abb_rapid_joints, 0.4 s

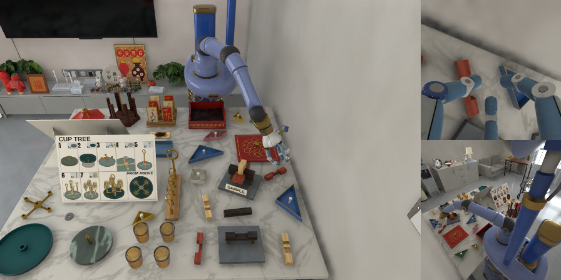R joints -18 71 4 54 37 27 -2, 735 330 105, 38 48 -79, 92 -24 30, 29, tips 0 -23 147, 20 11 146, -19 11 146. Torso joints 585. Base. Camera 1673 -51 1027, -76 4 -64, 5 100 0
MoveAbsJ [-18.3,70.9,3.8,54.3,36.8,27.0,-1.5], vmax, fine, tool0;
g_MoveTo 29.4;
Set_thumb [0.0,-22.8,146.7];
Set_index [19.7,11.4,146.3];
Set_middle [-19.4,11.5,146.5];
Set_torso [584.5];
Set_base [0.0,0.0,0.0];

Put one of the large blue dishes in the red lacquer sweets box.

MoveAbsJ [-18.3,70.9,3.7,54.2,36.8,27.0,-1.5], vmax, fine, tool0;
g_MoveTo 29.7;
Set_thumb [0.0,-22.8,146.5];
Set_index [20.1,11.7,146.5];
Set_middle [-19.6,11.8,146.6];
Set_base [63.7,5.5,-0.6];
